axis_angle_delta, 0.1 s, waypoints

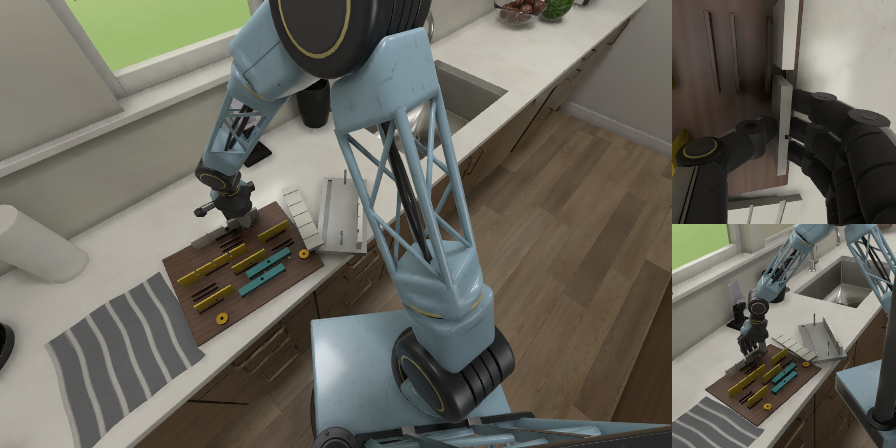R 545 441 966, 21 13 -97, 84 48 25, 4, tips 0 -17 175, 30 10 177, 0 10 177, -30 10 177. Camera 11 196 1677, 55 -6 -83, -11 -99 0

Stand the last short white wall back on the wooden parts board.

position: 0.0 0.0 0.0; rotation: -0.64 0.76 0.10 0.6; gripper: 0.6; thumb: 0.0 -0.1 0.0; index: 0.0 0.1 0.0; middle: 0.0 0.1 0.0; ring: 0.0 0.1 0.0
